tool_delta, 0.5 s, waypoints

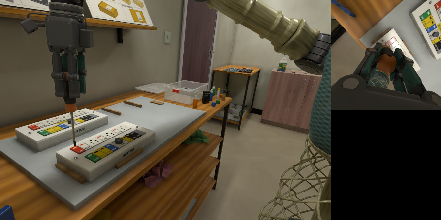R -214 117 452, -5 100 0, -5 0 100, 28. Base. Camera 1138, 2 34 94, 100 -5 0

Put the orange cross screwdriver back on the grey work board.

R491595498509530452491 B500500500
